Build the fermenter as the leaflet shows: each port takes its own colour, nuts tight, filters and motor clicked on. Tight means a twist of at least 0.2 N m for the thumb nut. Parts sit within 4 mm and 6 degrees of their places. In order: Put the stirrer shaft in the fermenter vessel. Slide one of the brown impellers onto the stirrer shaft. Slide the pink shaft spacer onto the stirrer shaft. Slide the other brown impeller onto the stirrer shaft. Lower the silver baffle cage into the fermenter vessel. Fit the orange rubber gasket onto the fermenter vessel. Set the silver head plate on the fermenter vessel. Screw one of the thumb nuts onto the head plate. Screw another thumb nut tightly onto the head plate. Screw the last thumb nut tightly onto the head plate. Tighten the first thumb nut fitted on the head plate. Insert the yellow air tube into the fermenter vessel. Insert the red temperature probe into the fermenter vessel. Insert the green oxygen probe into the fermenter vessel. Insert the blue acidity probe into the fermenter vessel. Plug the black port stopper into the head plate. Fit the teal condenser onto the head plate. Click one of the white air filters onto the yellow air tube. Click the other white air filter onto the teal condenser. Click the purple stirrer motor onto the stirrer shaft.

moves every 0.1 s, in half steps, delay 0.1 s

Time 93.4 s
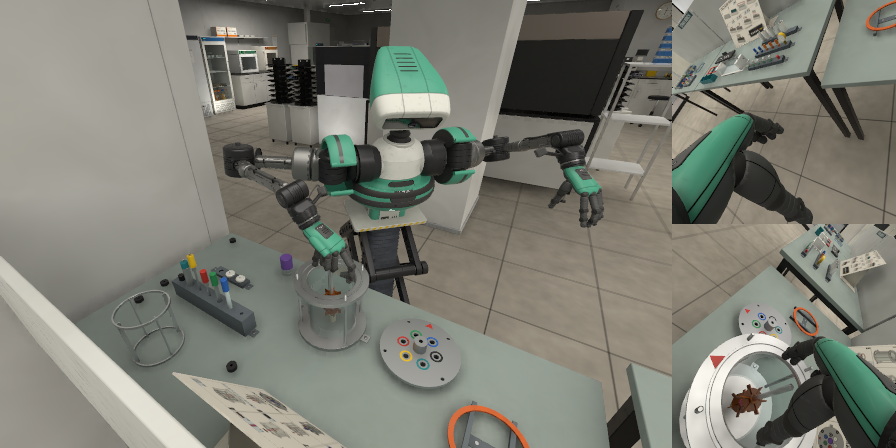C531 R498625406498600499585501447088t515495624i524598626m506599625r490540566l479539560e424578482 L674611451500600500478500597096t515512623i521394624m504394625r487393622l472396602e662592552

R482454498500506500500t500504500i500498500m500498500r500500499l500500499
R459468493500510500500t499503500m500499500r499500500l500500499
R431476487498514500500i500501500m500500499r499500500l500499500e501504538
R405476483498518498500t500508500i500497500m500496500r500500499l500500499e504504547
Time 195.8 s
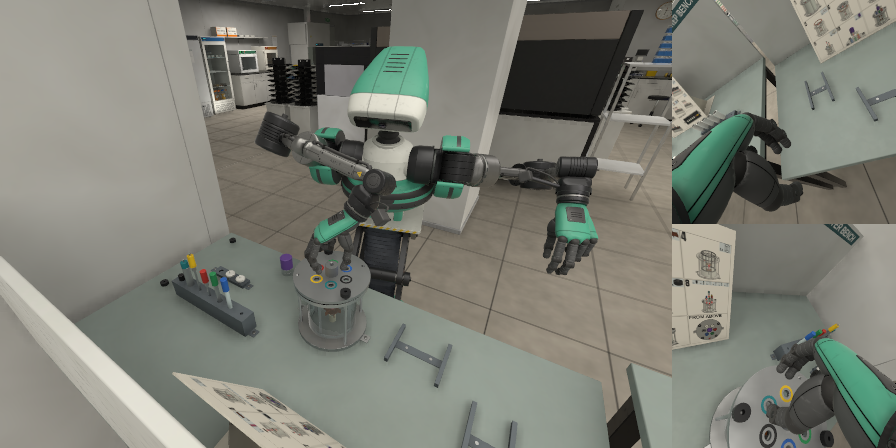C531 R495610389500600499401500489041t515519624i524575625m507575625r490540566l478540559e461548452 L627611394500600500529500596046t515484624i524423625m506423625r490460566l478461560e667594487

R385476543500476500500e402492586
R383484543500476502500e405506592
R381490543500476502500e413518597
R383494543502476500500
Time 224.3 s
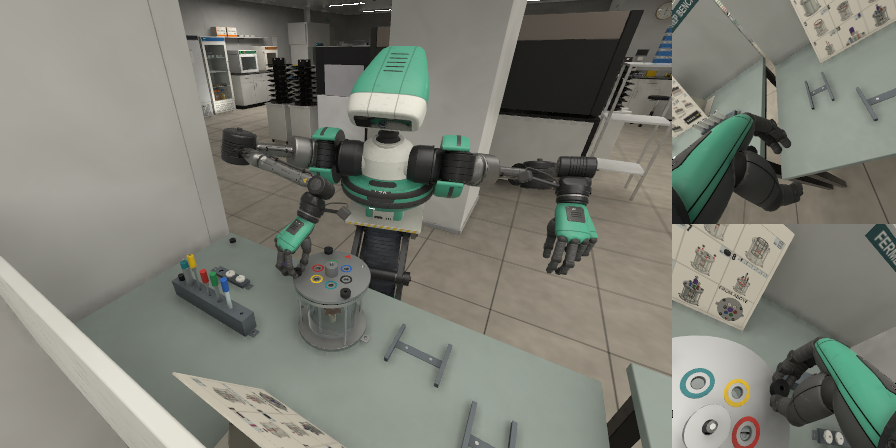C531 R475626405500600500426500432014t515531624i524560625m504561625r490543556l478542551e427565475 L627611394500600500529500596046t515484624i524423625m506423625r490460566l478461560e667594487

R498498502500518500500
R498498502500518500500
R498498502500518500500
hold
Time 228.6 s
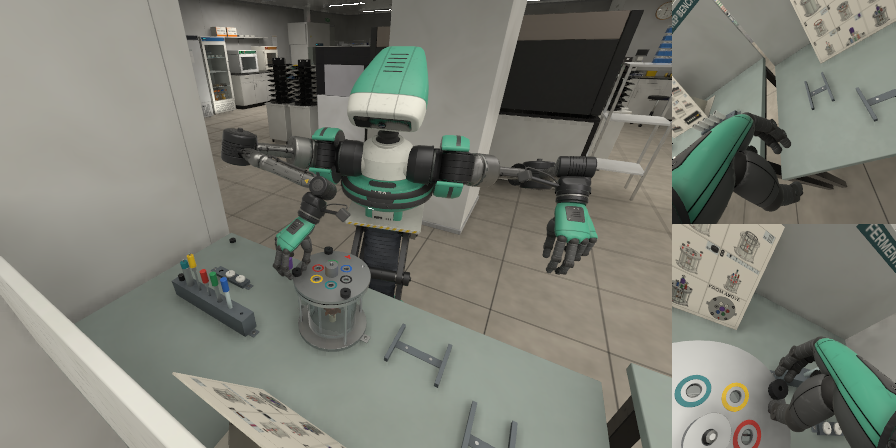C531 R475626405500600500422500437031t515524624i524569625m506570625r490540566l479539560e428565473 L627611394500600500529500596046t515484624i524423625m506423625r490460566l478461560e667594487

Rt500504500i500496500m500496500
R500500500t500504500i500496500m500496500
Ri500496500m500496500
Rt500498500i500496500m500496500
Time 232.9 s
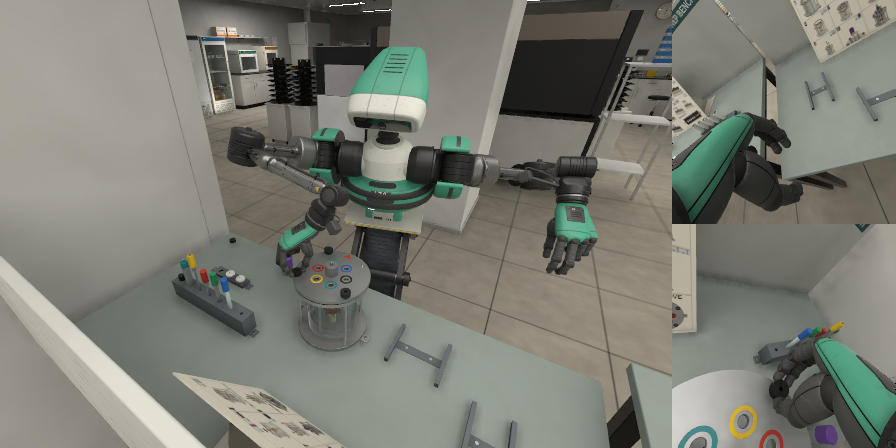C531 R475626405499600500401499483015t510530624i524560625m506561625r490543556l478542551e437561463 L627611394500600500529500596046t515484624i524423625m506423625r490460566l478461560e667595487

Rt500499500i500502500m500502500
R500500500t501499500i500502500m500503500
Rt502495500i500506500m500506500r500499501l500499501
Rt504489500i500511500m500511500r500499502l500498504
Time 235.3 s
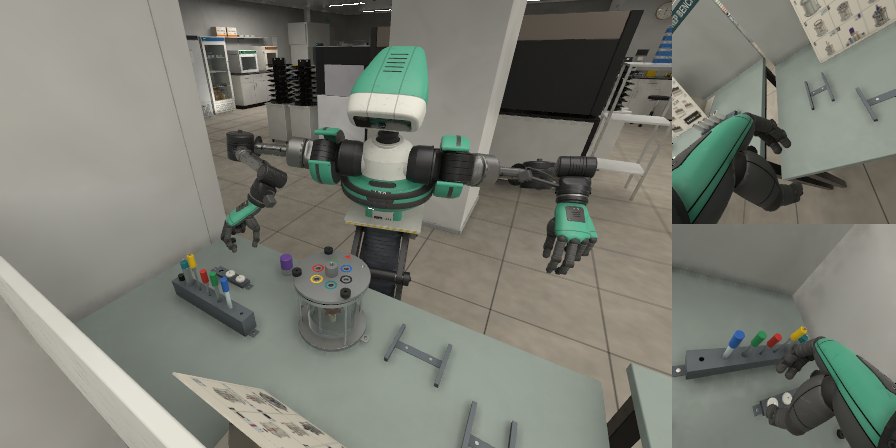C531 R431627434501600500404501472042t515518624i524575625m506575625r490540566l478539560e417579518 L627611394500600500529500596046t515484624i524423625m506423625r490460566l478461560e667594487

R414552569502494502500e542574610
R418552572500494502500
R420554574500494502500
R420552574500494502500
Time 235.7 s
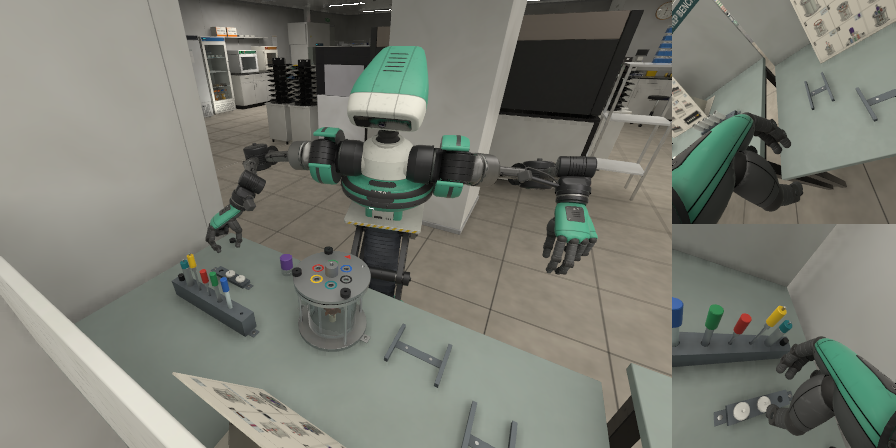C531 R413637449501600500405501467042t515518624i524575625m506575625r490540566l478539560e425596542 L627611394500600500529500596046t515484624i524423625m506423625r490460566l478461560e667594487

R421554576500494502500e564532569
R423552577500494502500e561524560
R425550577e554516549
R428544573500498500500e543510538
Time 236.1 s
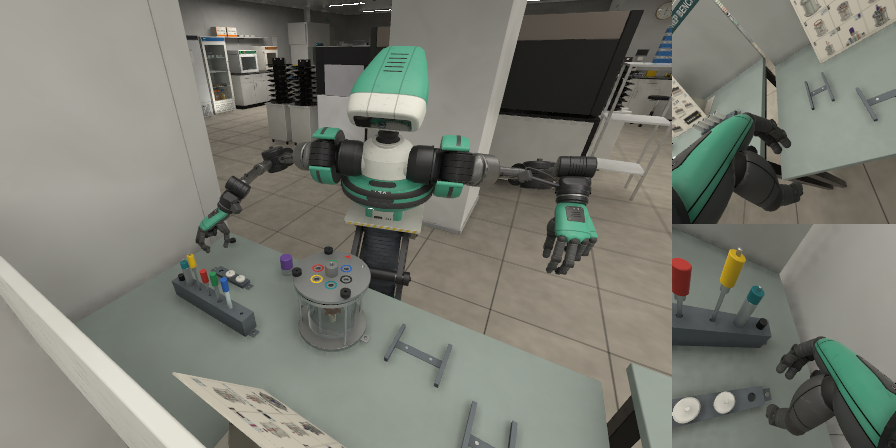C531 R397649465500600500407500463042t515518624i524575625m506575625r490540566l478539560e438603558 L627611394500600500529500596046t515484624i524423625m506423625r490460566l478461560e667594487

R437540566500498500500e533506527
R451530554500498502500e524500519
R463522539500498502500e517502512
R479512521
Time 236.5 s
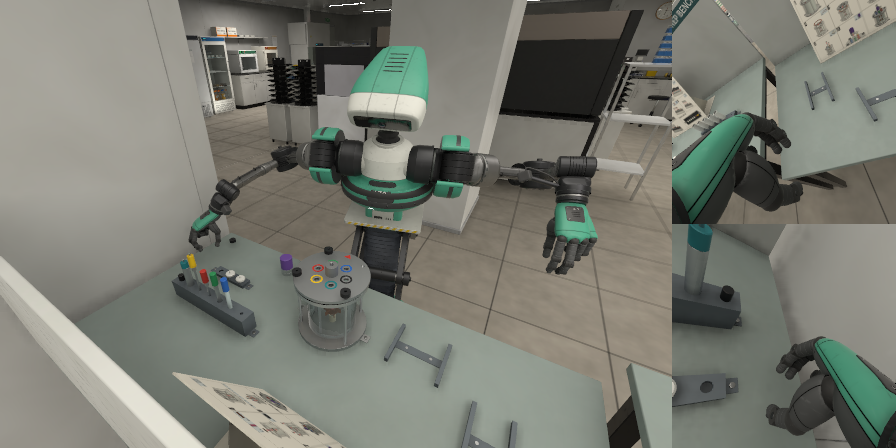C531 R383657479500600500408500461042t515518624i524575625m506575625r490540566l478539560e445604564 L627611394500600500529500596046t515484624i524423625m506423625r490460566l478461560e667594487

hold
hold
hold
B499502495
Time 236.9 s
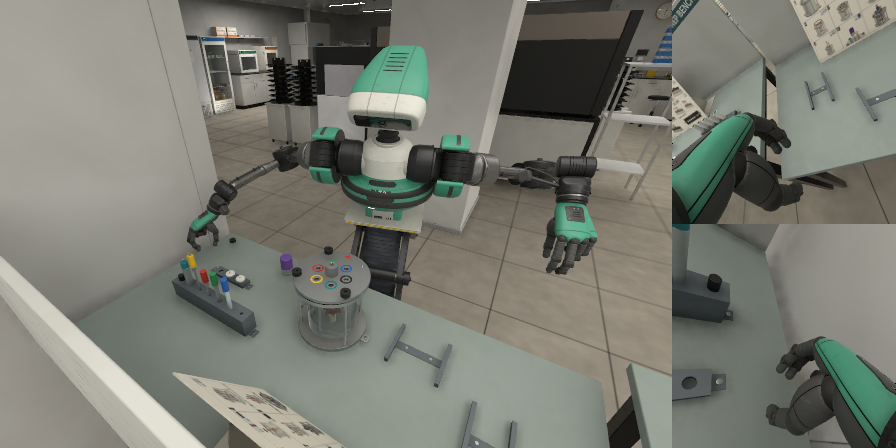C531 R380659482500600500408500461042t515518624i524575625m506575625r490540566l478539560e446604565 L627611394500600500529500596046t515484624i524423625m506423625r490460566l478461560e667594487

B496510481
B493521463
B491528451
B491529450
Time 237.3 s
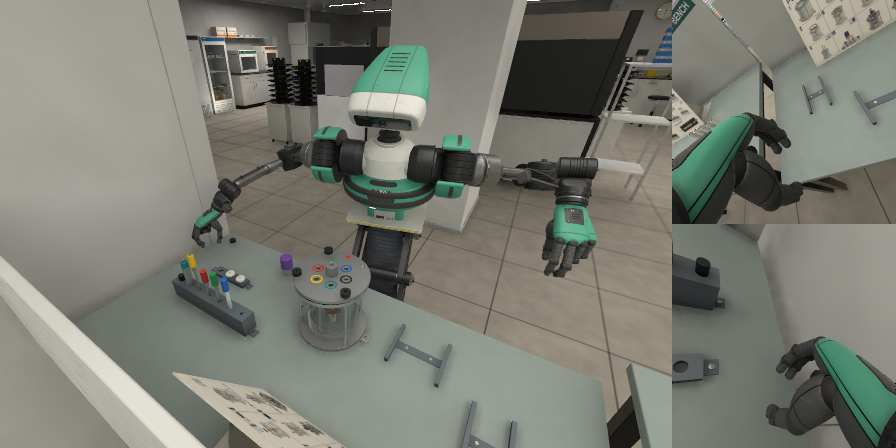C531 R383660491500600500406500466042t515518624i524575625m506575625r490540566l478539560e454604571 L624610390500600500534500594046t515484624i524423625m506423625r490460566l478461560e670594481

B493523459
B496513475
hold
hold
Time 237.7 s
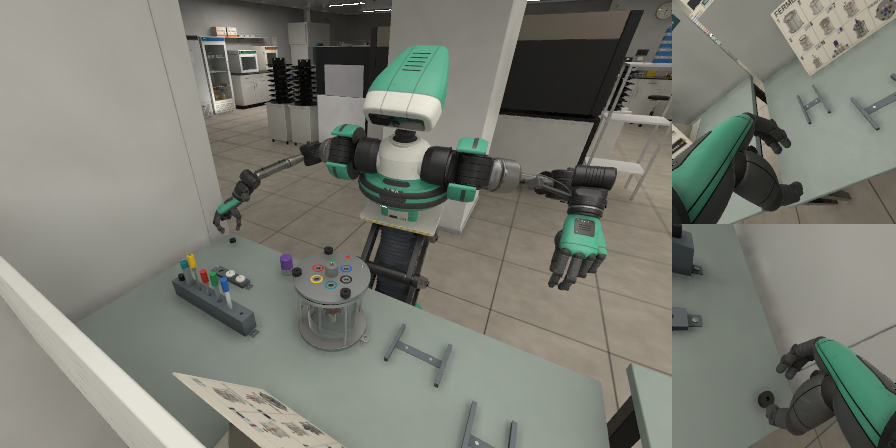C531 R394658510499600500403499477042t515518624i524575625m506575625r490540566l478539560e473604581 L622611381499600500545500590046t515484624i524423625m506423625r490460566l478461560e676594467

hold
hold
hold
hold
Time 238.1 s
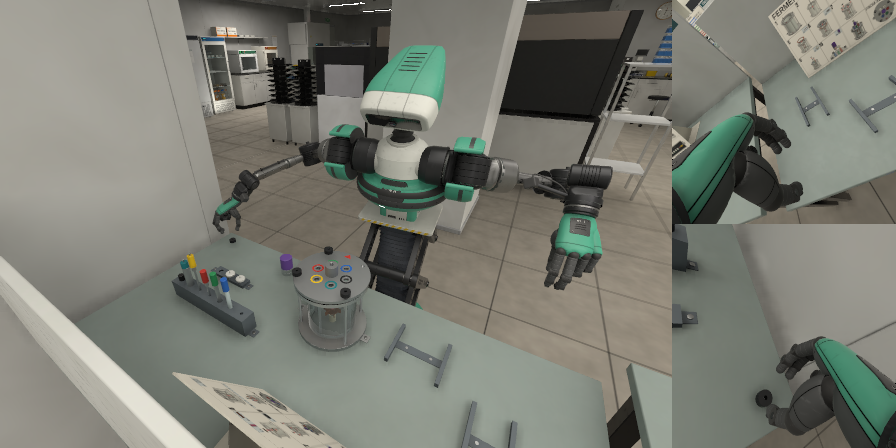C531 R393659511500600500403500477042t515518624i524575625m506575625r490540566l478539560e473604581 L620611381500600500545500589046t515484624i524423625m506423625r490460566l478461560e676594466

hold
hold
hold
hold
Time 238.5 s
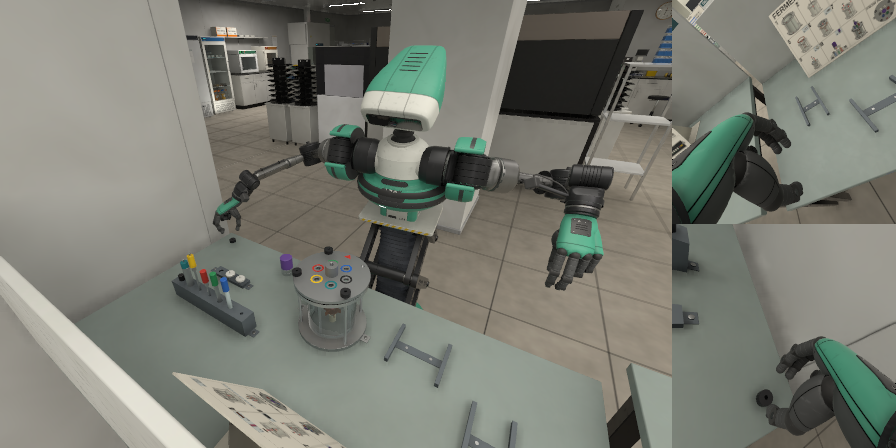C531 R393659511500600500403500477042t515518624i524575625m506575625r490540566l478539560e473604581 L621611381500600500545500589046t515484624i524423625m506423625r490460566l478461560e676594466

R500484502
R497474504
R499490504
R500516502
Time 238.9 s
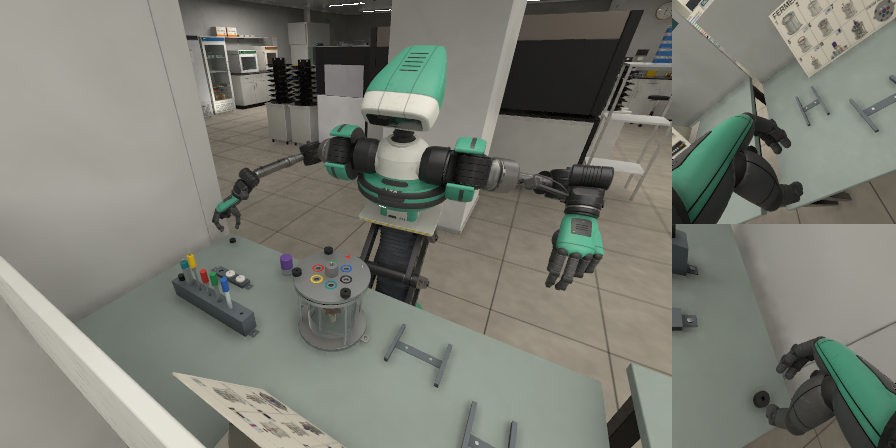C531 R393656511499600500403499477042t515518624i524575625m506575625r490540566l478539560e473603581 L621611381500600500545500589046t515484624i524423625m506423625r490460566l478461560e676594466

R500518502
hold
hold
hold
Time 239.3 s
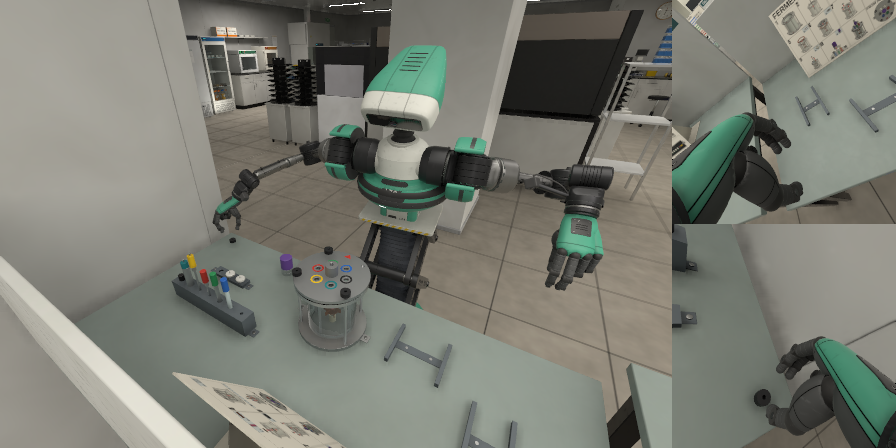C531 R393658511500600500403500477042t515518624i524575625m506575625r490540566l478539560e473603581 L621611381500600500545500589046t515484624i524423625m506423625r490460566l478461560e676594466

R500518502
R499536504
R499548504
R500550502e488490496
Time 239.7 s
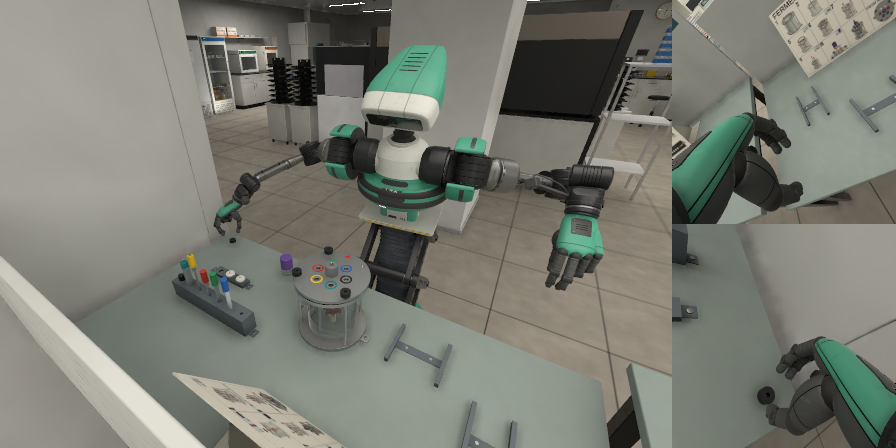C531 R393663512500600500403500477042t515518624i524575625m506575625r490540566l478539560e473604581 L621611381500600500545500589046t515484624i524423625m506423625r490460566l478461560e676594466

R500546502
R500536502
R500520500
R500506500500500500500
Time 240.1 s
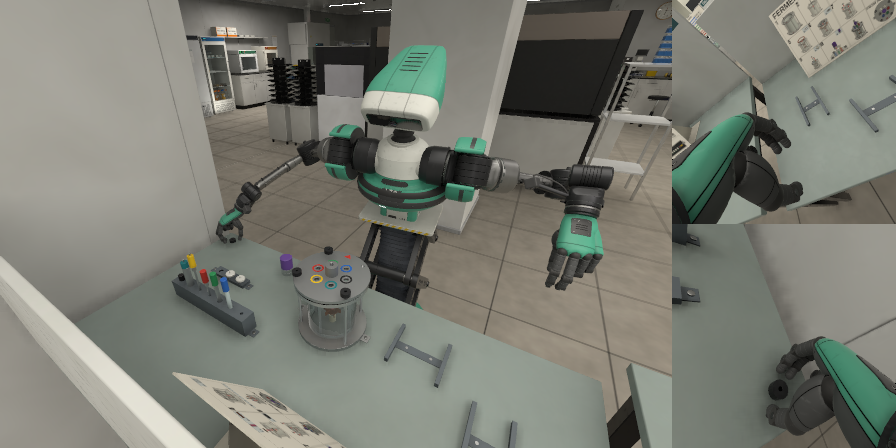C531 R393672512500600500403500477042t515518624i524575625m506575625r490540566l478539560e471603581 L621611381500600500545500589046t515484624i524423625m506423625r490460566l478461560e676594466

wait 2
Rt500505500i500495500m500495500
Rt500511500i500489500m500489500
Rt500511500i500488500m500488500
Rt500510500i499495500m500495500
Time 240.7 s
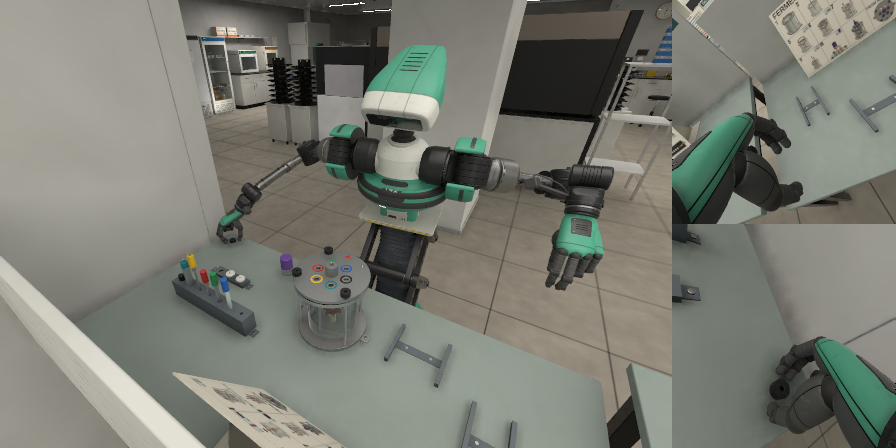C531 R393672512500600500403500477032t515523624i524570625m506570625r490540566l478539560e471603581 L621611381500600500545500589046t515484624i524423625m506423625r490460566l478461560e676594466

Rt500503500i499495500m500496500
Rt500502499i499497499m500498499
Rt501512496i499491497m499492497r500501498l501501498
Rt503523492i498488496m499489495r500500497
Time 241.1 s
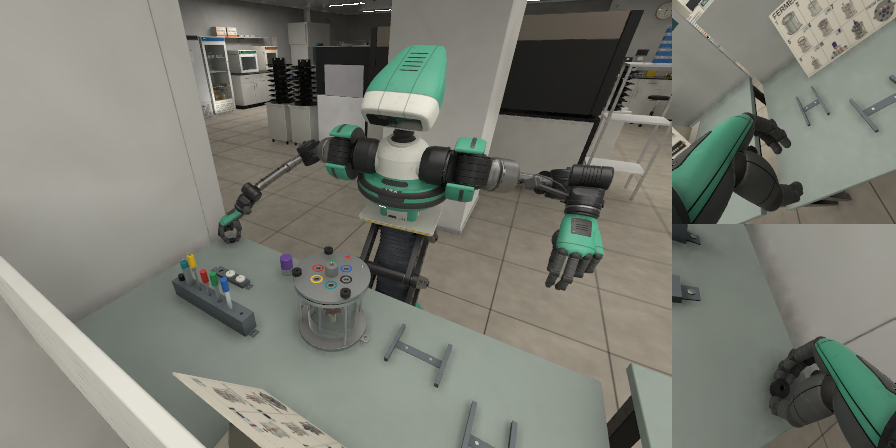C531 R393672512500600500403500477020t515528624i524563626m506563625r490540566l478539560e471603581 L621611381500600500545500589046t515484624i524423625m506423625r490460566l478461560e676594466

Rt503525491i498488496m499489495r500500497l501500497
Rt503525491i498487496m500489496r500500497l501500497
Rr500500497
Rt502523492r500500497l500500498
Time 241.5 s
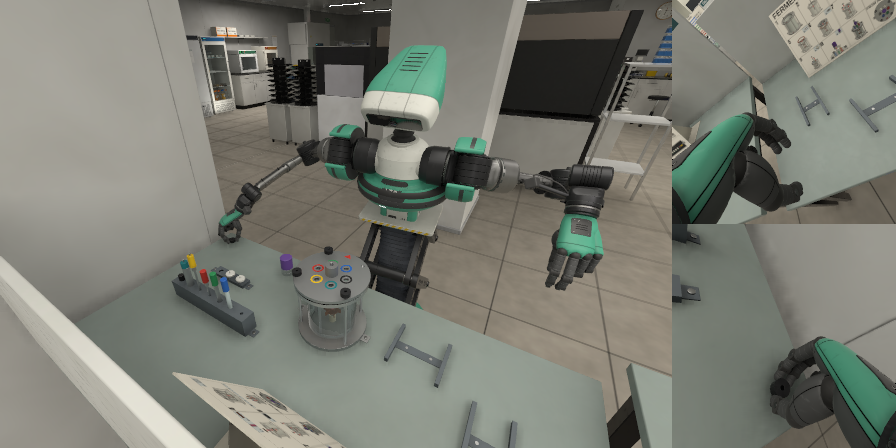C531 R393672512500600500403500477016t515531623i523563625m505561624r490540562l479539557e471603581 L621611381500600500545500589046t515484624i524423625m506423625r490460566l478461560e676594466

Rt502521493i498487496m500490496r500500497l500500498
R500490498500498500500t502519494i498489496m500491496l500500498
R502474498500492500500t501518495i499490497m500492497r500501498l500501498
R514458488500480500500t501516495i499491497m499493497r500501498l500501498
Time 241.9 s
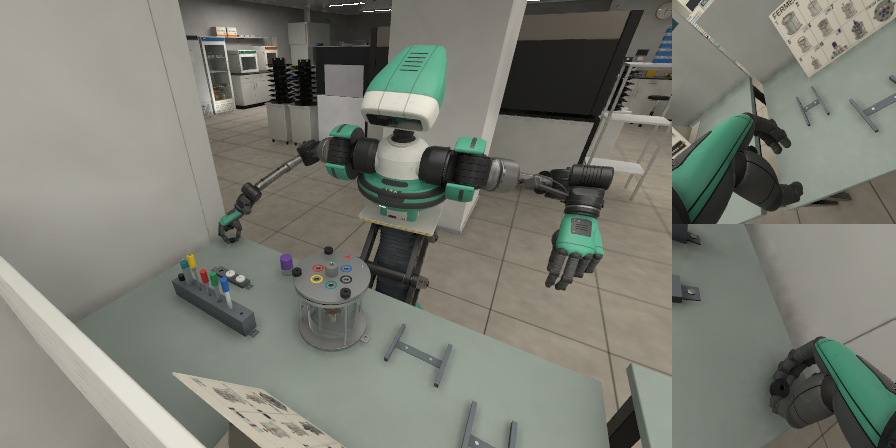C531 R393672512500600500403500477017t515530624i524562625m506561625r490540559l479540554e471602581 L621611381500600500545500589046t515484624i524423625m506423625r490460566l478461560e676594466

R530448470500462500500t501516495l500501498e510474513
R549442452500446500500t502514496i498492498r500501499e508472513
R562434440500440500500i498493498m500494498l500501499e507470509 Le500498498
R571430433500440500500r499501499e503474506
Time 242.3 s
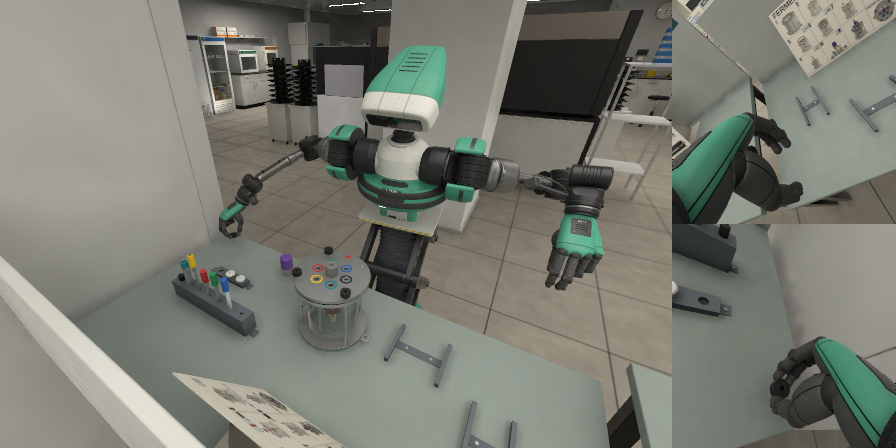C531 R399662506500600500412500453017t515530624i524562625m505561625r490541557l478541552e473597583 L621611381500600500545500589046t515484624i524423625m506423625r490460566l478461560e676594466

R578434430500440498500t501514496r499501499e496480501
R578434428500440498500e486484496
R580438428500442498500t501513496m500494497r500501500e477490489
R580440426500442500500e470494484
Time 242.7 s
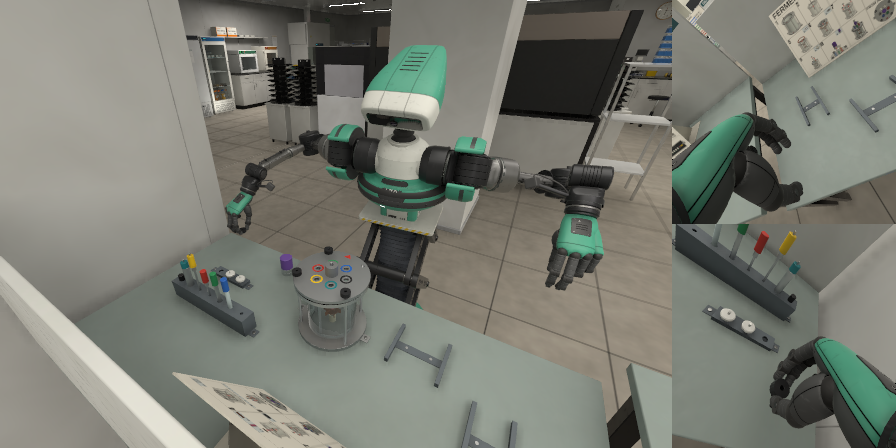C531 R415647492500600500440500420017t515530624i524562626m506562625r490542556l478542551e472593584 L621611381500600500545500589046t515484624i524423625m506423625r490460566l478461560e676594466

R582442426500442500500e461498477
R584446426500442498500t501514496i499492497e450498467
R586448427500444498500e443496460
R589450425500444498500e436492451
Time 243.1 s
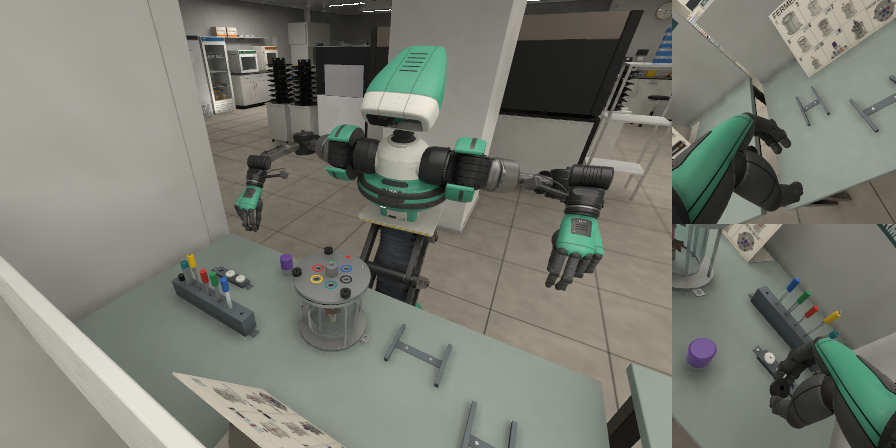C531 R432635476499600500478500402017t515530624i524562625m506561625r490543556l478542551e464592579 L621611381500600500545500589046t515484624i524423625m506423625r490460566l478461560e676594466

R591454425500444498500t501516495i498491497m500493497e431488440
R593458425500444498500e427482430
R593460425500444498500
R594464428498446500500
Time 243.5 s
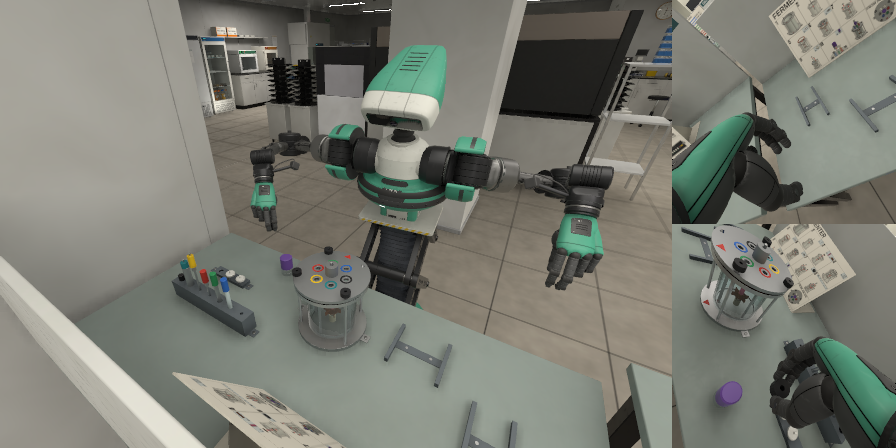C531 R451625461500600501519501402017t515530624i524562625m506561625r490543556l478542551e450589566 L621611381500600500545500589046t515484624i524423625m506423625r490460566l478461560e676594466

R596466428498446500500t501517495
R598472428500446498500
R598476426500448498500
R598478426498450500500e469458369
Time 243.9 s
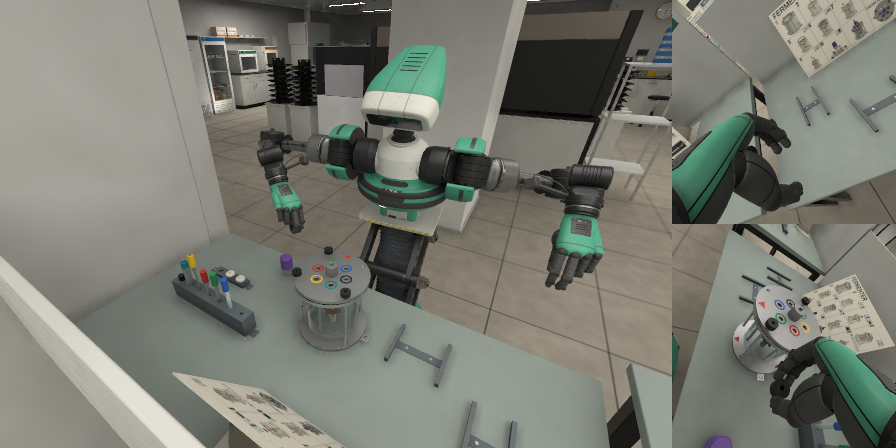C531 R472618446500600501557501418017t514530624i524562625m506561625r490543556l478542551e436581544 L621611381500600500545500589046t515484624i524423625m506423625r490460566l478461560e676594466

R600480428498450500500e486458363
R600484428500450500500e498464359
R600488428500448498500e513474356
R600492428498448498500e529482357
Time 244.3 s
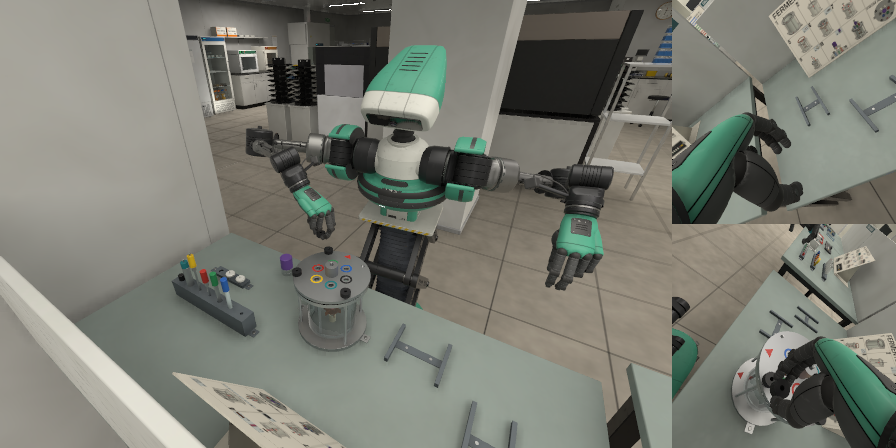C531 R493614431499600501583501444017t514530624i524562625m506561625r490543556l478542551e433573515 L621611381500600500545500589046t515484624i524423625m506423625r490460566l478461560e676594466

R600496430498448500500e542488362
R589502439498452500500e551498376
R569506453498456500500e549504402
R542514469498466500500
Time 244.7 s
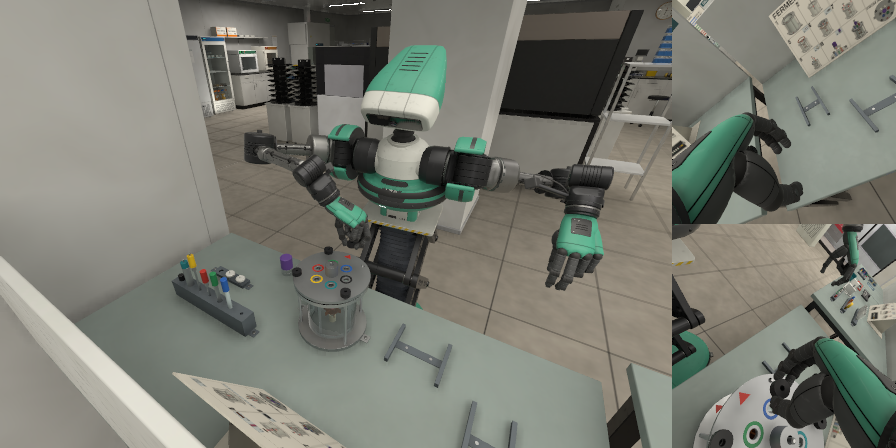C531 R513613417500600501598501479017t514530624i524562625m506561625r490543556l478542551e441570486 L621611381500600500545500589046t515484624i524423625m506423625r490460566l478461560e676594466

R520518486498480498500
R504518499500492498500
R498508502500498500500
R498502500
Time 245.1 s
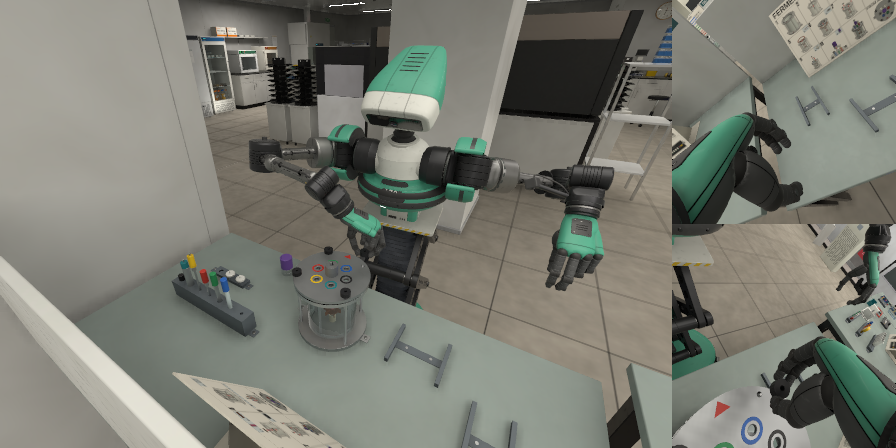C531 R519617413500600501600500497017t514530624i524562625m506561625r490543556l478542551e446572477 L621611381500600500545500589046t515484624i524423625m506423625r490460566l478461560e676594466

hold
hold
R499516504
R497530508
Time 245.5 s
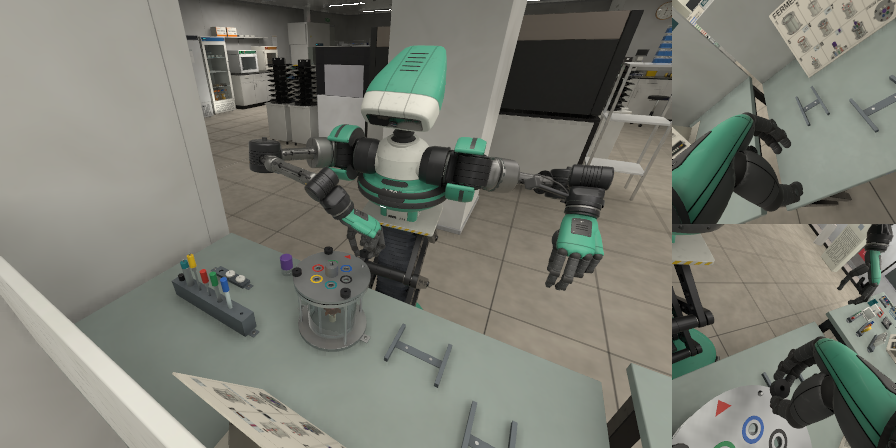C531 R519617412500600500600500497017t514530624i524562625m506561625r490543556l478542551e446573477 L621611381500600500545500589046t515484624i524423625m506423625r490460566l478461560e676594466

R497534510
R499530506
R500524502
R500518502
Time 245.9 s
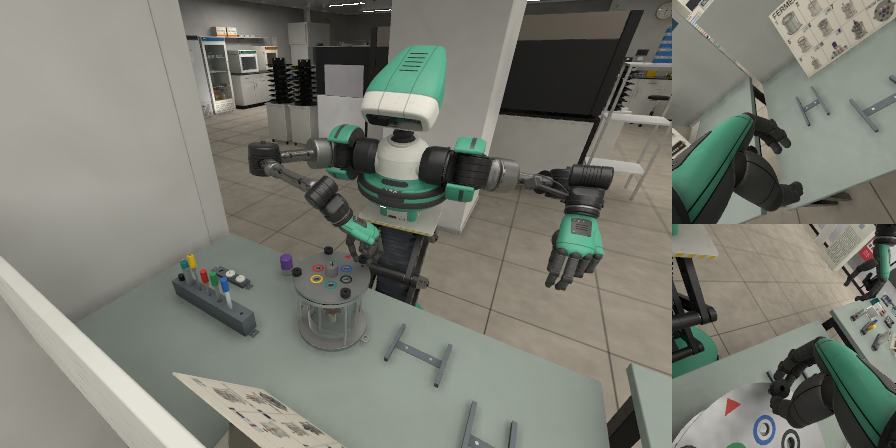C531 R519624414500600500600500497017t514530624i524562625m506561625r490543556l478542551e445576478 L621611381500600500545500589046t515484624i524423625m506423625r490460566l478461560e676594466

hold
R500504500
hold
hold
R500504498500544500500e486478526
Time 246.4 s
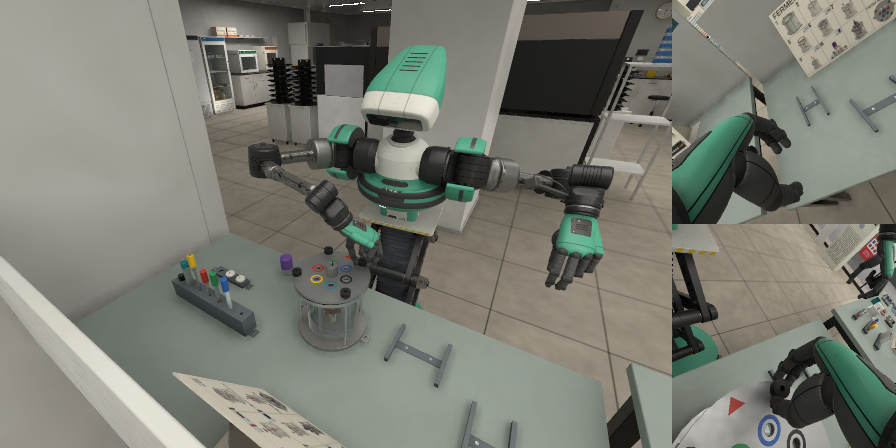C531 R519626414500600500600500497017t514530624i524562625m506561624r490543556l478542551e445577478 L621611381500600500545500589046t515484624i524423625m506423625r490460566l478461560e676594466

R500502498500588500500
R500502498498596500500e481440552
R500502498498586498500
R500502498498582498500t502518494e507436523
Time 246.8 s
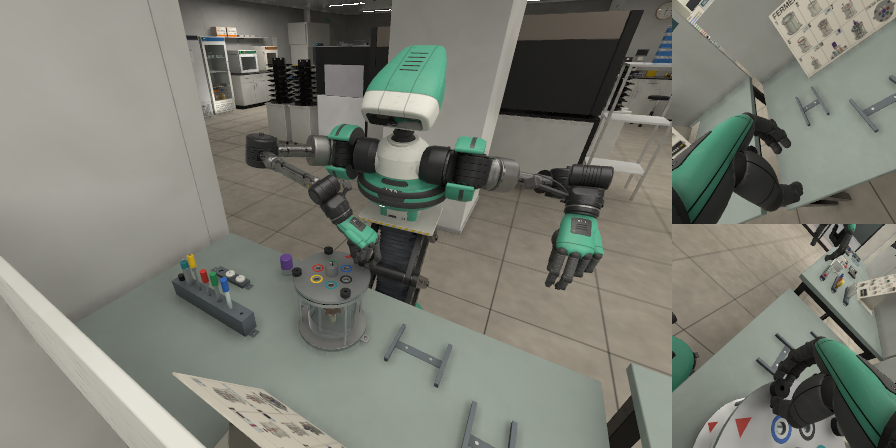C531 R519626414499600500587501451017t514530624i524562625m506561624r490543556l478542551e441569485 L621611381500600500545500589046t515484624i524423625m506423625r490460566l478461560e676594466

R500502498500580498500
R500502498500580500500e513476492
R500502498500580500500e505520476
R500502498500594500500e512538455 Le502502500
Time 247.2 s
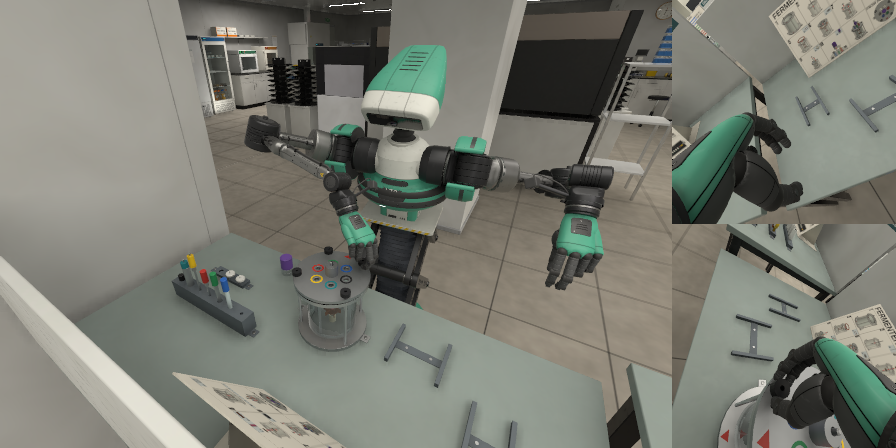C531 R519626414500600501546501411017t513530624i524562625m506561624r490543556l478542551e443559488 L621611381500600500545500589046t515484624i524423625m506423625r490460566l478461560e676593466

R500502498500606500500
R500500498498578500500
R500500498498534502500
Rt505519495
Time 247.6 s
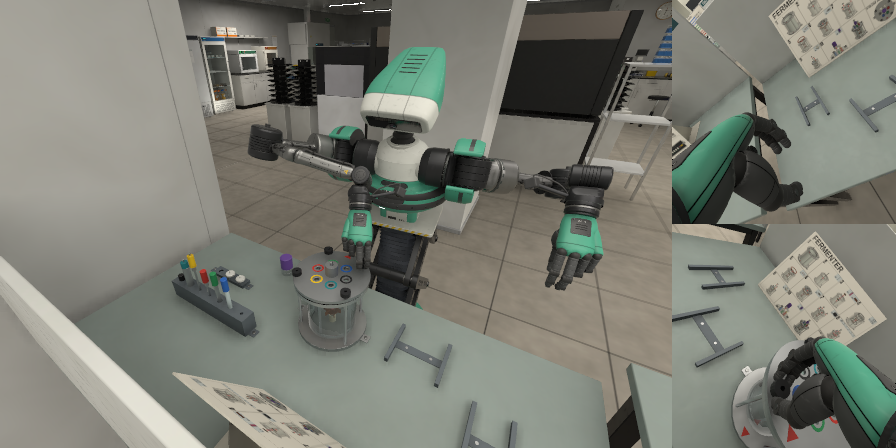C531 R519626414501600500483500401017t513529624i524561625m506561624r490543556l478542551e447563478 L621611381500600500545500589046t515484624i524423625m506423625r490460566l478461560e676594466

hold
R498500500t504516495i499493498m500494498
R479500507t501507498i500497499m500498499
R454500514t499500500i500500499m500501500
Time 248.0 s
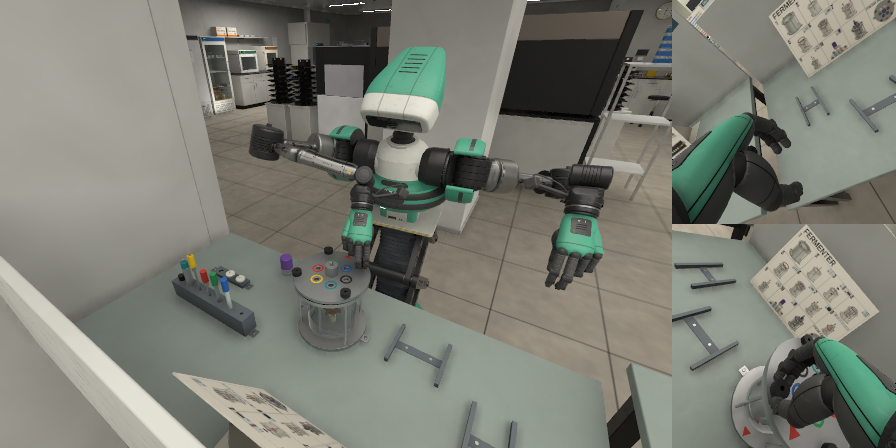C531 R519626414500600500480500402017t513530624i524561625m506561625r490543556l478542551e448562477 L621611381500600500545500589046t515484624i524423625m506423625r490460566l478461560e676594466

R459500503t497498500i499500499m500502500
R490500481t498495500i499499499m500504500
R532498470t500496501i500504501m500505501r500499502l501498502
R566500476t502498501r500498506l501498503
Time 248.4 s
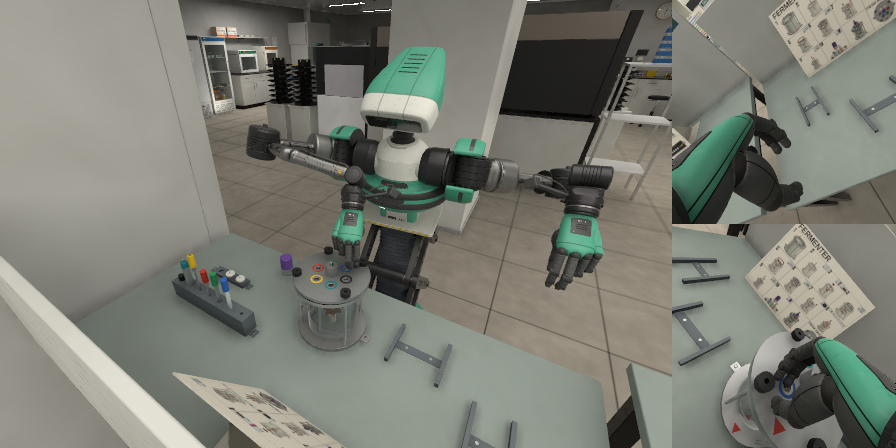C531 R513626413500600500480500402019t513529624i524563624m506562624r490543556l478542551e445564481 L620610381500600500545500589046t515484624i524423625m506423625r490460566l478461560e676594466

R567500497l501497504
R552500517t513506500i500501500r500499504e528488469
R508500529t508507499r500500502l500500502e499490506 Le498504498
R465500536t502502500r500500502l500500502e468498540
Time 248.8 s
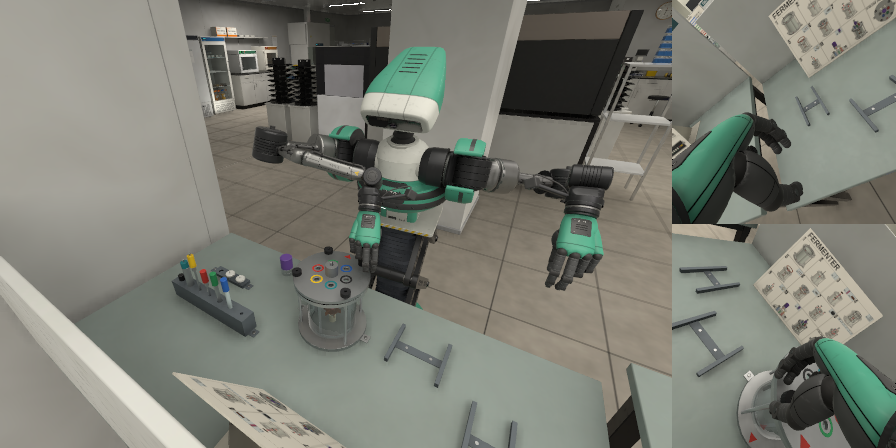C531 R524626412500600500480500402026t514525625i524566625m506566625r490541562l479539555e452563472 L621611381500600500545500589046t515484624i524423625m506423625r490460566l478461560e676593467

R436500524t499500500m500501500r500500502e454510557
R429502507r500500502l500500502e458510557
R453502488502502500500m500494499r500500502
R492500471m500499500
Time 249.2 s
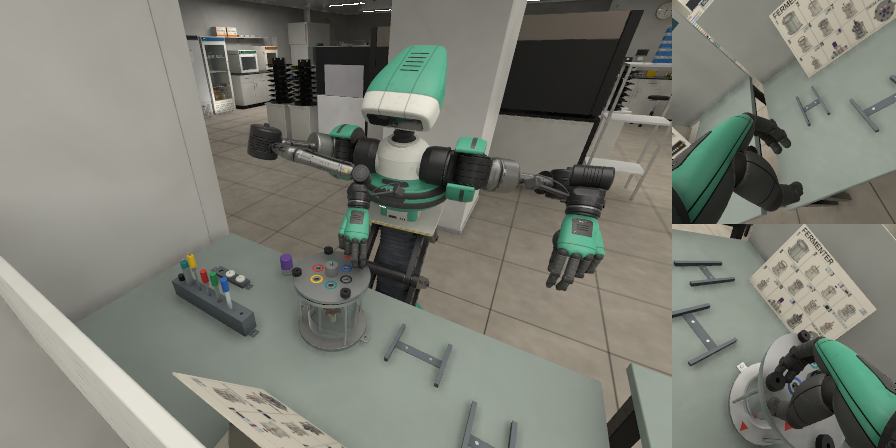C531 R515626416500600500480500402027t515527624i524570626m506568625r490540564l478539557e445563482 L621611381500600500545500589046t515484624i524423625m506423625r490460566l478461560e676594466

R535498466l501500501
R566500474l501500501
R567500497
R550500517t511508500
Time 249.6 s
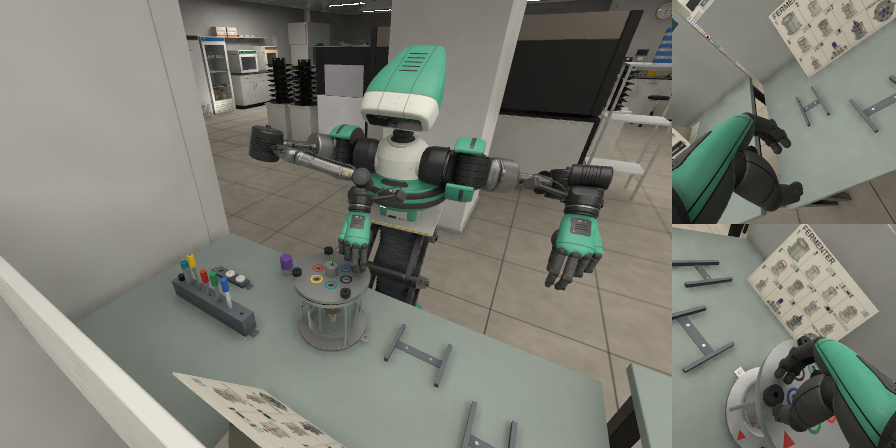C531 R519626411500600501479501402032t505520624i524566625m506567625r490541566l479539559e449563476 L620611381500600500545500589046t515484624i524423625m506423625r490460566l478461560e676594466

R506500529t505506500e495494507
R465500536t501501500e468496540
R438498524e458500557
R429500507
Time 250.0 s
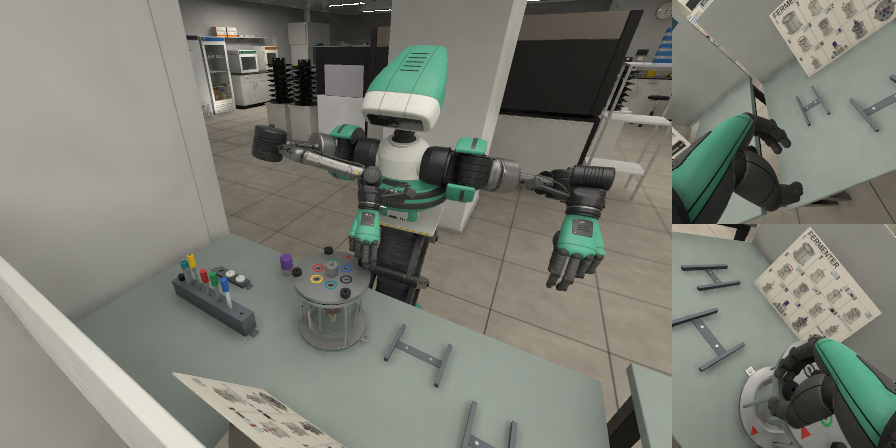C531 R522626415500600500480500402026t516527624i524566625m507571627r490541566l479539559e450562476 L621611381500600500545500589046t515484624i524423625m506423625r490460566l478461560e676594466

R453502486m499494498
R492500471m500499499
R535500466
R566500474
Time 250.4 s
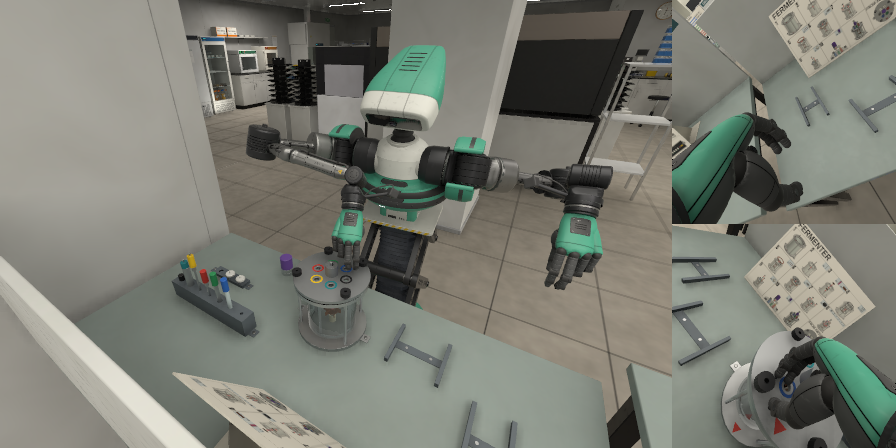C531 R513626413500600500479500402025t515527624i524567625m506566625r490541566l479539559e445564481 L620611381500600500545500589046t515484624i524423625m506423625r490460566l478461560e676594466

R567500497m500500501
R550500517t511508500e526488471
R506500529
R463500535t501502500
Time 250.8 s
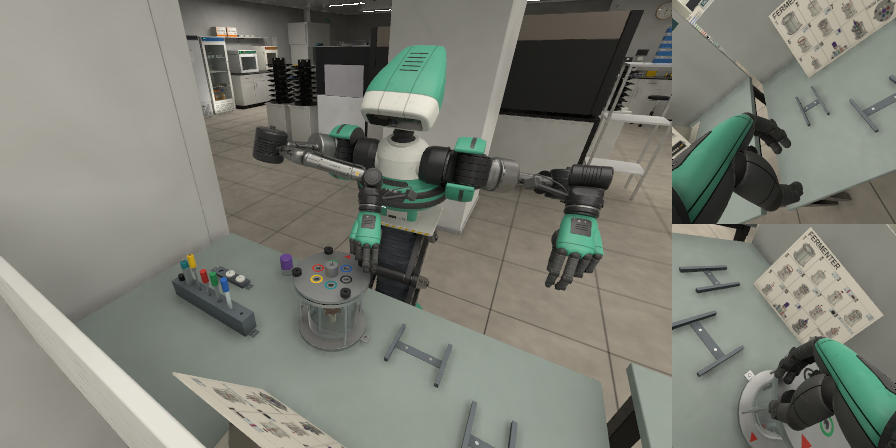C531 R525626412500600500479500402026t515525624i524566625m506567626r490541566l479539559e453562472 L621611381500600500545500589046t515484624i524423625m506423625r490460566l478461560e676594466

R436498524t499500500
R429500507m499496498
R455502488m500495498
R494500471m500499500
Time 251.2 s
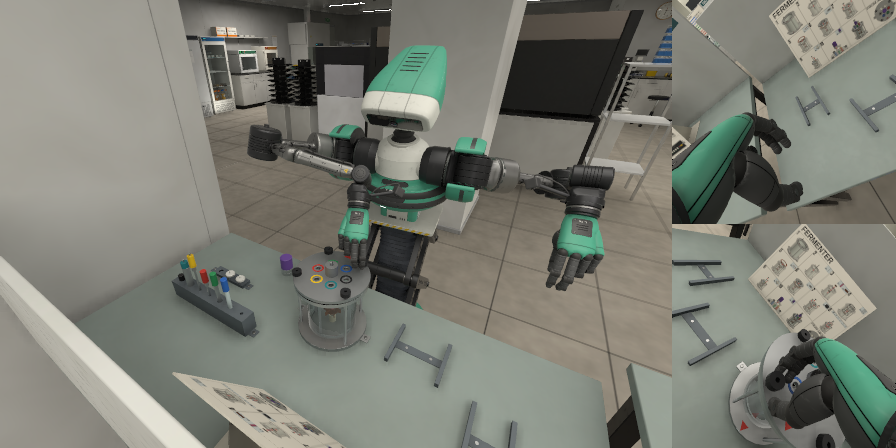C531 R515626416500600500480500402027t515527624i524570626m506567626r490541566l479539559e445564482 L621611381500600500545500589046t515484624i524423625m506423625r490460566l478461560e676594466

R537500467e530490458
R564500474e548484442
R565500496
R550500517t511508500
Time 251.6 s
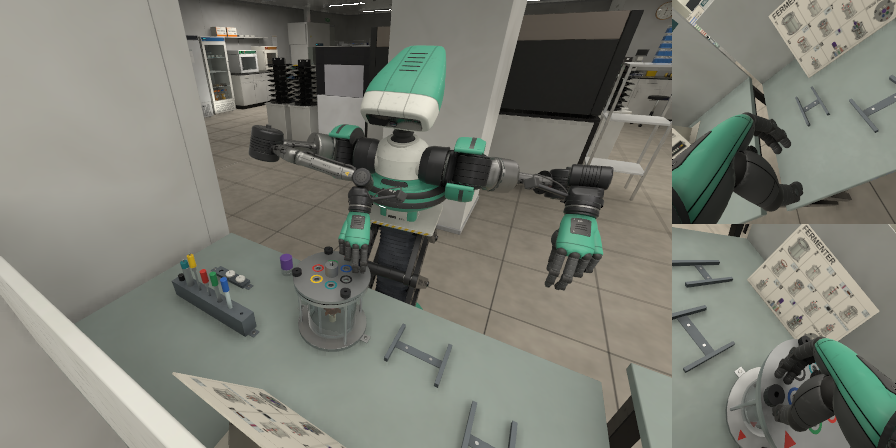C531 R519626411500600501479501402032t505520624i524566625m506567626r490541566l479539559e449563476 L620611381500600500545500589046t515484624i524423625m506423625r490460566l478461560e676594466

R506500529
R465500534t501502500
R436498524t499500500
R428502509m499496498
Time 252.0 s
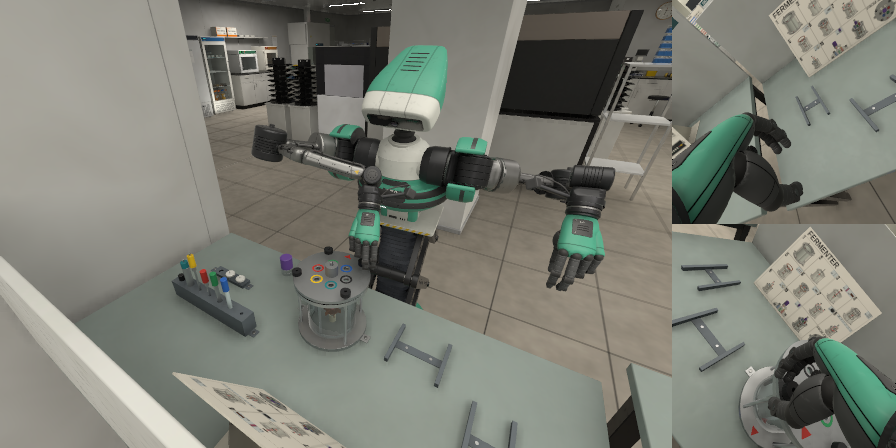C531 R522626415500600500480500402026t516527624i524566625m507571627r490541566l479539559e450563476 L621611381500600500545500589046t515484624i524423625m506423625r490460566l478461560e676594466

R455502488m499495498
R492500469m500499499e508496489
R535500466e532490458
R566500474m500501500e546488442
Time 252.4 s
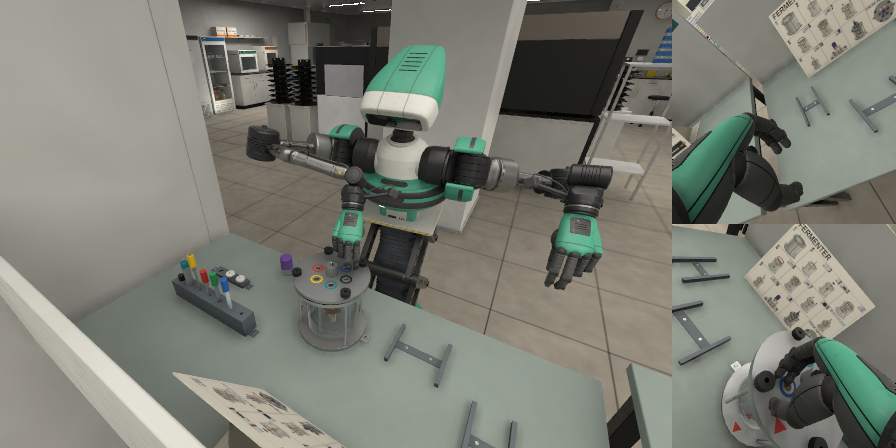C531 R513626413500600500479500402024t515527624i524567625m506566625r490541566l479539559e445564481 L620611381500600500545500589046t515484624i524423625m506423625r490460566l478461560e676594466

R567498497
R552498517t512507500
R506500529t506506499
R463500533t501502500
